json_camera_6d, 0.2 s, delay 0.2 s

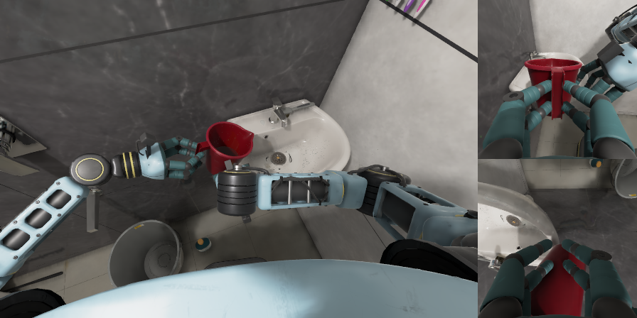R -14 52 561, -5 -1 100, -95 32 -4, 12, tips 19 -15 131, 19 14 131, -19 16 132, -19 -14 131. L -109 -10 523, 87 -15 46, 39 78 -48, 11, tips 18 14 131, 19 -13 131, -19 -14 130, -19 13 130. Base. Camera 1504, 0 -51 -86
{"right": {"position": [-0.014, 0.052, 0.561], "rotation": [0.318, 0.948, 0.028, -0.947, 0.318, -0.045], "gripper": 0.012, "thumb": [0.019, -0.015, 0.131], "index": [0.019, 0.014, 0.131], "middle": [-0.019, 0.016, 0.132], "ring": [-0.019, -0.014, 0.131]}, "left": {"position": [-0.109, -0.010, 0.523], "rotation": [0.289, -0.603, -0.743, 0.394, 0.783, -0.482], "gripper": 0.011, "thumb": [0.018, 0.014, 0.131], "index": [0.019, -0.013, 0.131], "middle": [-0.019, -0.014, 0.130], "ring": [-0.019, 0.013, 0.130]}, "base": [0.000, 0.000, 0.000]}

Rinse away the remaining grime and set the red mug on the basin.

{"right": {"position": [-0.020, 0.051, 0.559], "rotation": [0.321, 0.947, 0.029, -0.946, 0.322, -0.036], "gripper": 0.013, "thumb": [0.019, -0.015, 0.131], "index": [0.019, 0.015, 0.131], "middle": [-0.019, 0.018, 0.132], "ring": [-0.019, -0.015, 0.131]}, "left": {"position": [-0.100, -0.021, 0.511], "rotation": [0.458, -0.625, -0.632, 0.387, 0.780, -0.492], "gripper": 0.000, "thumb": [0.018, -0.012, 0.117], "index": [0.020, 0.026, 0.103], "middle": [-0.019, 0.027, 0.100], "ring": [-0.018, -0.025, 0.103]}, "base": [0.000, 0.000, 0.000]}
